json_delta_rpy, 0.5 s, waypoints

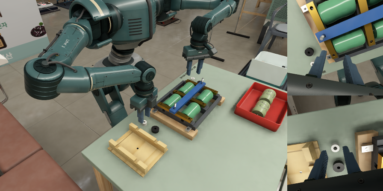R 303 -210 44, 0 0 -100, -7 100 0, 34. L 339 90 127, 0 -1 -100, -57 -82 0, 37. Base. Camera 672 -632 600, -52 59 -62, 75 66 -1

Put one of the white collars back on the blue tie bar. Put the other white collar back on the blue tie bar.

{"right": {"position": {"x": 0.2, "y": -0.2, "z": 0.7}}, "left": {"position": {"x": -42.4, "y": 94.2, "z": -51.8}, "rotation": {"roll": 0.3, "pitch": 0.0, "yaw": 40.6}}, "base": {"forward": -0.5, "left": -0.1, "turn_left": 0.0}}
